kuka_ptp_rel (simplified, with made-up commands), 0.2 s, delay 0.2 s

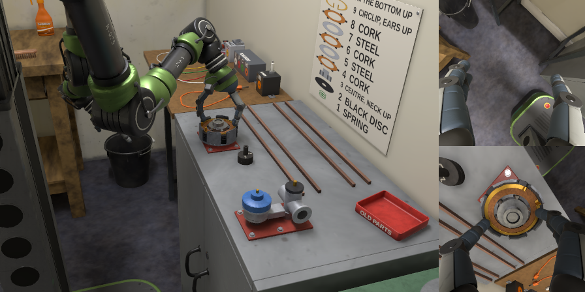R joints -50 11 96 -40 -102 -103, 425 80 971, -2 1 -100, -79 61 2, 84, tips 0 -46 146, 12 45 146, -12 66 146. L joints 102 -9 75 37 -93 9, 145 509 738, 33 33 -88, 63 -77 -5, 126, tips 0 75 145, 12 -74 147, -12 -74 147. Torso joints 747. Base. Camera 101 -938 1500, 26 82 -50, 96 -29 2

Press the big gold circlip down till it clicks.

R: PTP_REL {A1 0.04, A2 0.05, A3 0.07, A4 -0.01, A5 -0.06, A6 -0.11}
R: GRIP(84.2)
